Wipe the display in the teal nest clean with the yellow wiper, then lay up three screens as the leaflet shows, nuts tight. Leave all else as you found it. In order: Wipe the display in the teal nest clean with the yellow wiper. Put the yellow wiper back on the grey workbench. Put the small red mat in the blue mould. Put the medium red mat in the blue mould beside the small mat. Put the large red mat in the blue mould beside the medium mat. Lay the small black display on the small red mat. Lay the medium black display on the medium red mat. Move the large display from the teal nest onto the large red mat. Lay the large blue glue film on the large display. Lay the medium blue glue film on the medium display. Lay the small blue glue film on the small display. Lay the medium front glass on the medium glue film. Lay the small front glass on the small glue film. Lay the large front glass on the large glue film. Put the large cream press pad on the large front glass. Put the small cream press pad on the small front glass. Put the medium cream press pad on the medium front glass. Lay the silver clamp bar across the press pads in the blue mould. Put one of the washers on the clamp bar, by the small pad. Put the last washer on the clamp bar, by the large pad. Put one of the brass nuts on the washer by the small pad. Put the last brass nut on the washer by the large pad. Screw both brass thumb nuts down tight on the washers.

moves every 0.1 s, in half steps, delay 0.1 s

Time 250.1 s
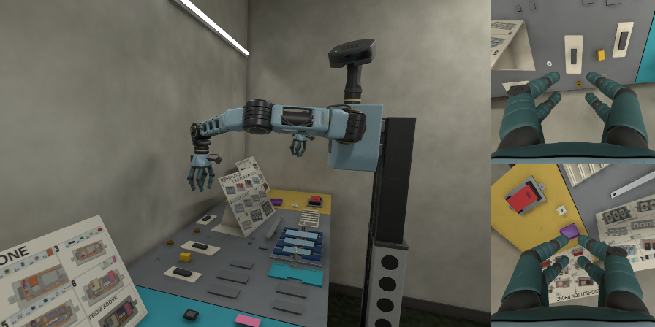C509 R577542645488598512430500429012t519486631i519514631m481514631r481486631e658486619 L455563512500600500457500410037t519526631i519473631m481473631r481528631e509495458

R502514497e499516502 L502514497e501518503
R502528497e499532502 L502528497e501532503
R502542497e498550503 L502544497e501548503
R501556498e498552503 L501556498e501556503
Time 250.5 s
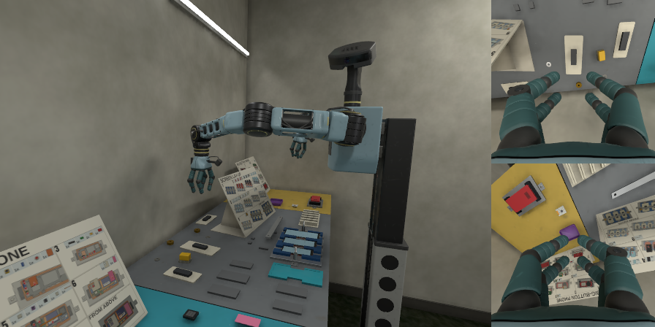C509 R577546645488598512430500429012t519486631i519514631m481514631r481486631e658490619 L455567512500600500457500410037t519526631i519473631m481473631r481528631e509499458

R501560498e496550502 L501560498e500556504
R502560497e497550501 L502560497e501558503
R502560497e497556501 L504560498e501560503
R502558497e499560502 L502558497e499562502
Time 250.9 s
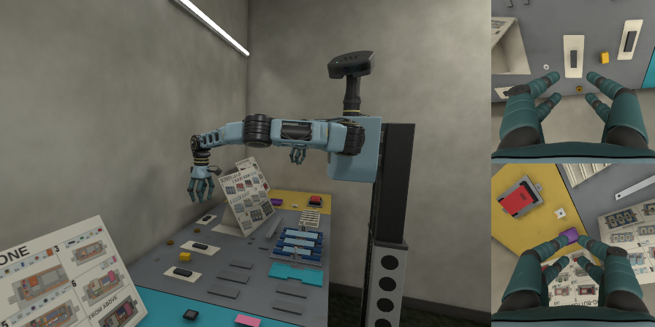C509 R577556645488598512430500429012t519486631i519514631m481514631r481486631e658498619 L455577512500600500457500410037t519526631i519473631m481473631r481528631e509508458

R502554497e498558503 L502554497e501558503
R502550497e498554503 L502552497e501554503
R502548497e497550501 L502550497e501550503
R502550497e497552501 L502552497e501554503
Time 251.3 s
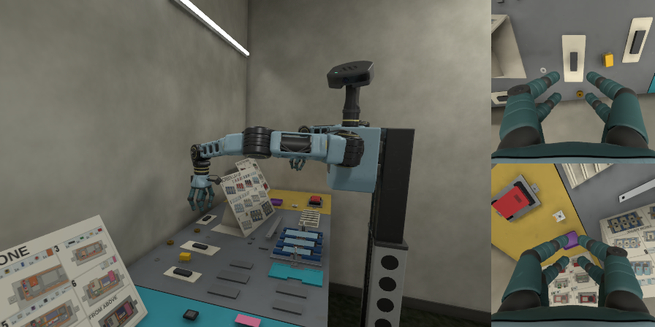C509 R577565645488598512430500429012t519486631i519514631m481514631r481486631e658507619 L455586512500600500457500410037t519526631i519473631m481473631r481528631e509517458

R501552498e497558501 L501554498e501558503
R501556498e498562503 L501558498e501562503
R501554498e498558503 L501554498e501556503
R501548498e498552503 L502550497e501552503
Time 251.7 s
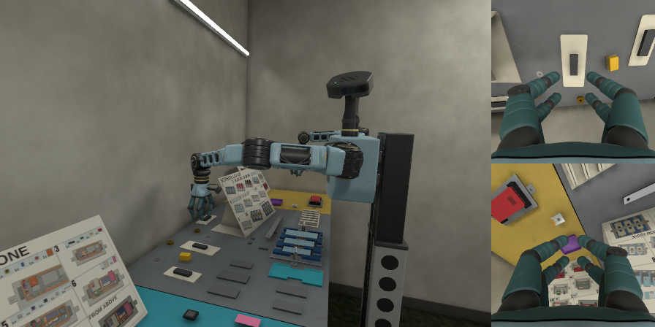C509 R577574645488598512430500429012t519486631i519514631m481514631r481486631e658516619 L455595512500600500457500410037t519526631i519473631m481473631r481528631e509526458

R502546497e497548501 L502546497e501548503
R502548497e497552501 L502550497e501554503
R502556497e497558501 L501556498e501558503
R501556498e498562503 L501556498e501560503
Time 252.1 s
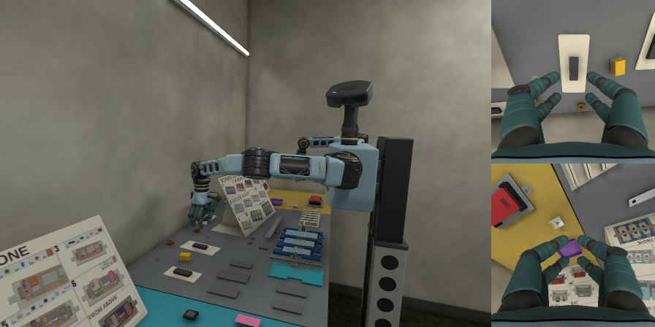C509 R577584645488598512430500429012t519486631i519514631m481514631r481486631e658524619 L455604512500600500457500410037t519526631i519473631m481473631r481528631e509534458

R501548498e498558503 L501548498e499554502
R501536498e499550502 L503536499e500546500
R502522497e496536502 L504522498
Re497518501
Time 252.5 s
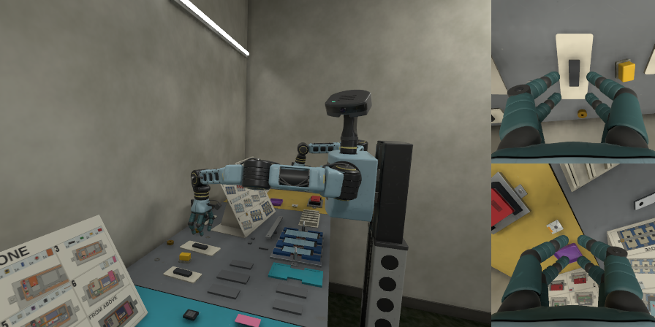C509 R577589645488598512430500429012t519486631i519514631m481514631r481486631e658533619 L455610512500600500457500410037t519526631i519473631m481473631r481528631e509542458

hold
hold
hold
L497516498
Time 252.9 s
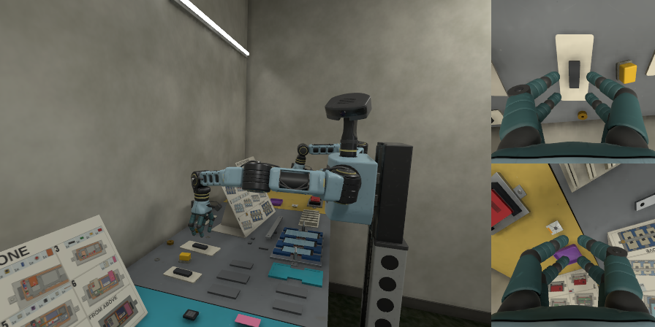C509 R577590645488598512430500429012t519486631i519514631m481514631r481486631e658533619 L456610512500600500457500410037t519526631i519473631m481473631r481528631e509542458

L494534499
L491560499
L491578499500498500500
L494574499
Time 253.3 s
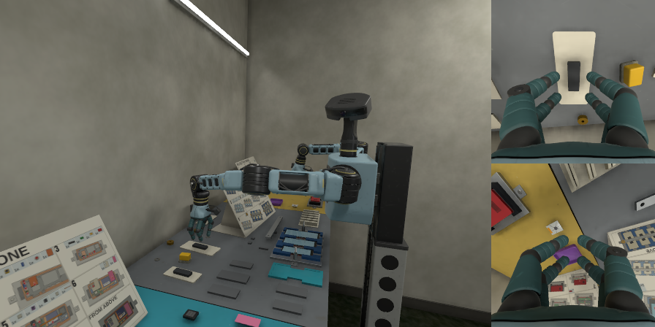C509 R577590645488598512430500429012t519486631i519514631m481514631r481486631e658533619 L454618513500600500457500410037t519526631i519473631m481473631r481528631e509547461

L498556496
L500532496
hold
hold
